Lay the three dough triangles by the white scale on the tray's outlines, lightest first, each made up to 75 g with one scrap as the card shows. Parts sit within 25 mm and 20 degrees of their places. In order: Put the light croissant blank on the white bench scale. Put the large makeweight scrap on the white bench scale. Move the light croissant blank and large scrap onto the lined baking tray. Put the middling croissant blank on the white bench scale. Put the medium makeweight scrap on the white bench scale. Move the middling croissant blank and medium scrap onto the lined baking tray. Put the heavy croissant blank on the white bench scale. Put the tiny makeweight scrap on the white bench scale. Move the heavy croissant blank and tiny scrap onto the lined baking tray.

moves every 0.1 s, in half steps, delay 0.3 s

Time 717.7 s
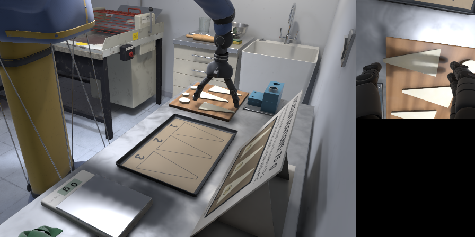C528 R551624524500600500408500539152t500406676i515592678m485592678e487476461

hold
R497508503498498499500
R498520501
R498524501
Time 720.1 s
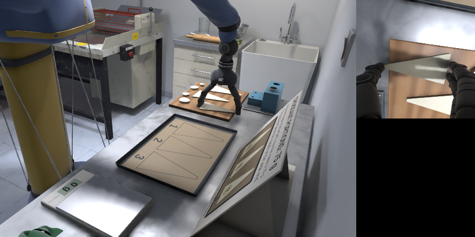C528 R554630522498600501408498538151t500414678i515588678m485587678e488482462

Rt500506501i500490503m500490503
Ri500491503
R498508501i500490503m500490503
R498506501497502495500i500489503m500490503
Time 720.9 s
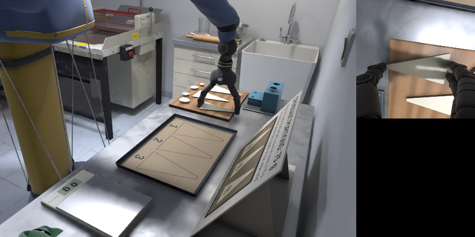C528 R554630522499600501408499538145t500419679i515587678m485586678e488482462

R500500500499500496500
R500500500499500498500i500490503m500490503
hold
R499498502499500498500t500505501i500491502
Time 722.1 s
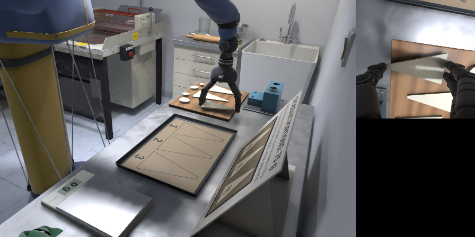C528 R554627521499600501407498538138t500420678i515580679m485580680e488478462

hold
R498488501
R496470499
R487450486500496500500i500495501
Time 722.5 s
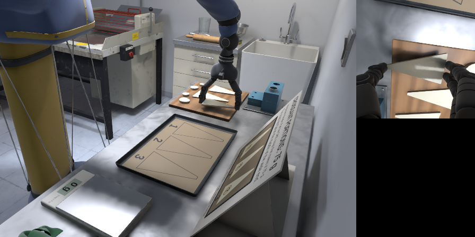C528 R554625522498600501408498538135t500421678i515579679m485579680e488477462

R469438461500488500500
R452444431500480500500m500496500
R435468410499472502500e455458426
R426488398499468502500e450466423
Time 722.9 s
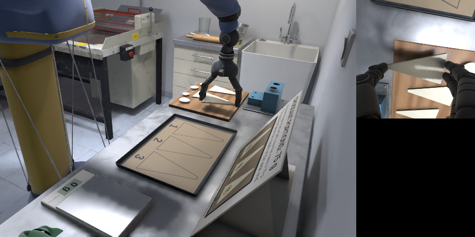C528 R553620521498600501407498537133t500423678i515579679m485578680e486474459

R424496395499468502500e445474419
R424498395499468502500e439482418
R426494396499468502500t500506500i500495500m500495500e436480421
R424496395499468502500e433482424
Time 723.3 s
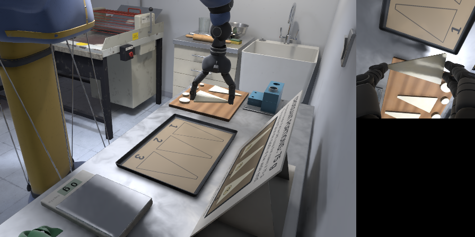C528 R541612503498600500402498519132t500423678i515578679m485578679e476463443

R424496395499468502500e432484428
R424498395499468502500t500507501i500494501m500494501e428486429
R426496396499468502500e427490433
R424496395498468501500e422492434
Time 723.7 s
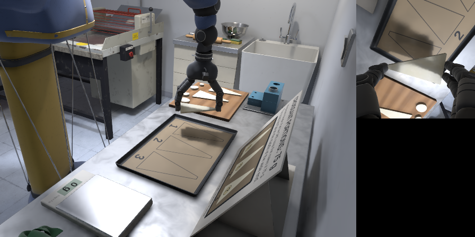C528 R525612481498600500400498495131t500423678i515577679m485577678e462458426

R424496395498468501500e419490437
R424496395499468502500
R426496398499468502500e406514434
R426496396498470501500e393528428
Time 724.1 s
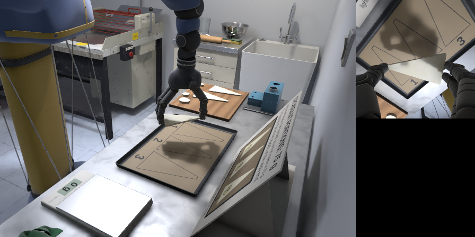C528 R511612461498600500403498475130t500424677i515577679m485576678e445454411

R424496395498470501500e386536430
R424496397499468502500e383538436
R426496398499468502500t500507501i500494501m500494501e382540444
R426496398498468501500e382544452
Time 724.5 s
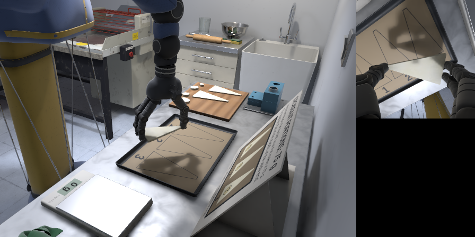C528 R495612439498600499412497452129t500424677i515576679m485576679e423456396

R424496395498468501500e379548458
R426494396498468501500e377548463
R426496396498468501500
R429504401498470501500e392560480
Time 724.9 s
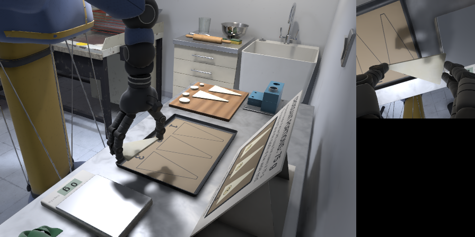C528 R480612417498600499425497434128t500425677i515576679m485576679e397464384

R438514413498472501500e405568485
R453526436498480501500e440558492
R474532464498490501500e476538496
R492526490
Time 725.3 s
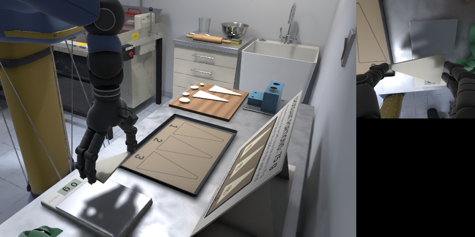C528 R462613392498600498446497416127t500425677i515575679m485575679e370475377

R499512502498500499500
hold
R498494501
hold
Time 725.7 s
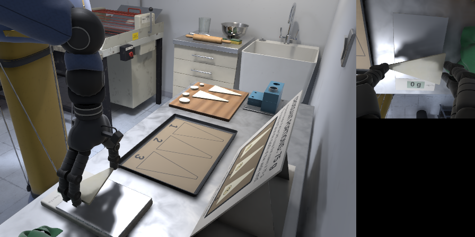C528 R455619383498600497454496411127t500425677i515575679m485575679e362484376

hold
R496506501
R494518498
R492530498e507518498
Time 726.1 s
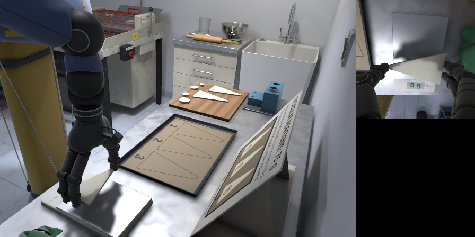C528 R455619383498600497454496411127t500425677i515575679m485575679e361484376

R494534498500498500500t500507501m500494501e507520498
R494528500e507516498
R499516502t500505501i500496501m500496501e507510498
R499506504t500502500i500499500m500499500
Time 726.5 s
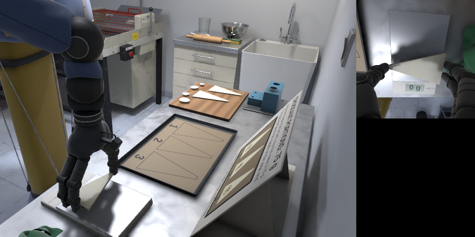C528 R455623382498600497454496411127t500425678i515575679m485575679e362485376

Rt500499500i500501500m500501500
Rt500498500i500503500m500503500
Rt500497500i500504500m500504500
Rt500497500i500504500m500504500
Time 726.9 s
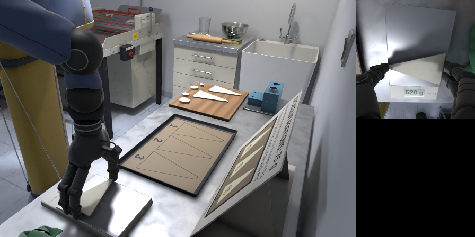C528 R454628382498600497455497411127t500425677i515575679m485575679e363488376

Rt500488500i500512499m500511500
Rt500485499i500514497m500514498
Rt500490499i500510498m500510498
Rt500495498i500504499
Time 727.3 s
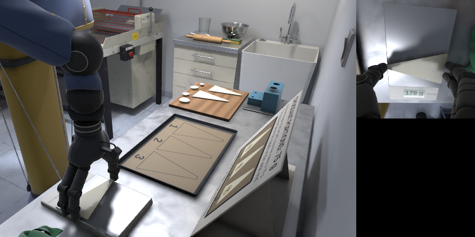C528 R454628381498600497454497411135t500421677i515579679m485579678e363488376

Rt500498499
hold
R499494502
R498486501502500499500
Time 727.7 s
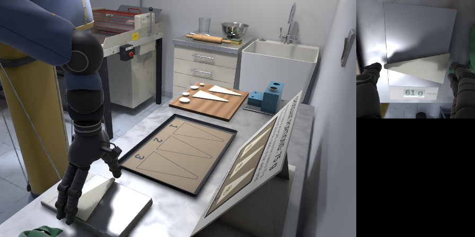C528 R454628382498600497454496411152t500407676i515593676m485592677e363488376

R498474501505500497500
R498458501505500497500
R498448501
R499452502501500498500
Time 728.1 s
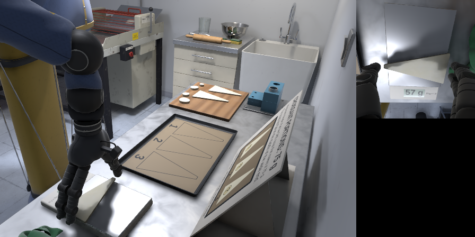C528 R454628381498600497454496411152t500405675i515593677m485593677e362488376

R499466504
R499480502
hold
hold
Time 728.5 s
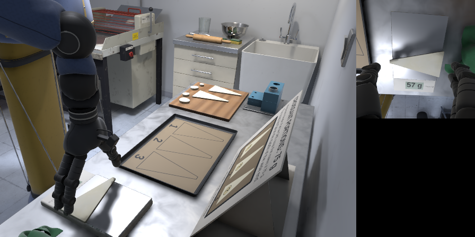C528 R454619381500600499454500411152t500405675i515593677m485593677e356488376

hold
hold
hold
hold
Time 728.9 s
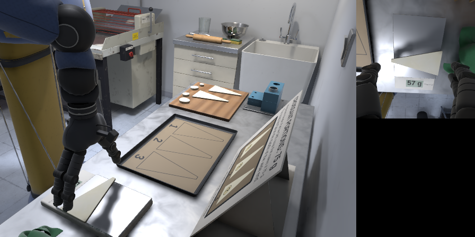C528 R454617381500600500454500411152t500405675i515593677m485593677e355488376

R497494503
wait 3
R508496525t500512501i500492501m500493501
R517496552t500515501i500488501m500489501
R528496582t500513501i500489501m500488501
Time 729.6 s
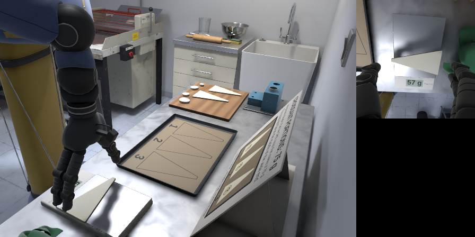C528 R454616381500600500454500411152t500405675i515593677m485593677e355488376

R534494600t500509500i500487500m500487500
R538494614t500506500i500487500m500488500
R541494620502500501500t500505500i500488500m500488500
R540496622t500505500i500488500m500488500
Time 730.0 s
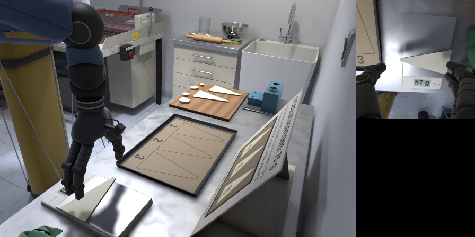C528 R458616391500600499454500411140t500420677i515582678m485582678e360487376

R542494623t500506500i500487500m500488500
R542494623t500507500i500488500m500488500
R542494623t500508500i500488500m500488500
R542494623t500509500i500488500m500488500e604494528
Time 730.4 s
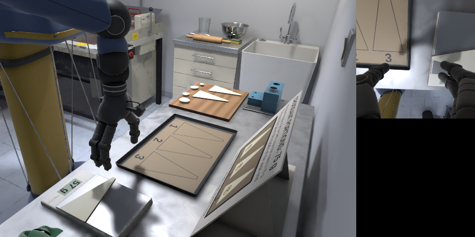C528 R467616414500600499454499411116t500427677i515566678m485566678e377485378

R541494620t500509500i500488500m500488500e603492532
R542494623t500510500i500488500m500488500e608496539
R540496622t500510500i500488500m500488500e608502545
R541494620t500510500i500495500m500495500
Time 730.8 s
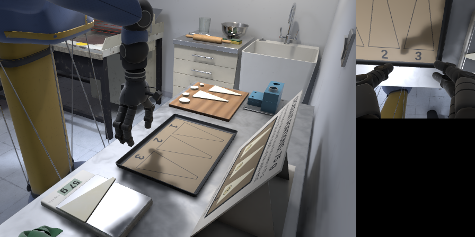C528 R475615437500600499454499411095t500435677i515553678m485553678e399484382

R541494620t500511500i500495500m500495500
R542494623t500512500e605508563
R542494623t500507500i500499500m500499500e604502569
R542494623t500502499i500496499m500496499e600506574
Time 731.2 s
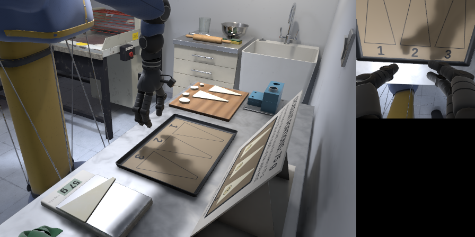C528 R485615465500600499454499411066t500449677i515538678m485538678e423483392

R542494621t500503500i500499500m500499500e595504577
R542494621t500503500i500499500m500499500
R541496620t500506499i500498500m500498500
R540496622t500501500i500500501m500499500
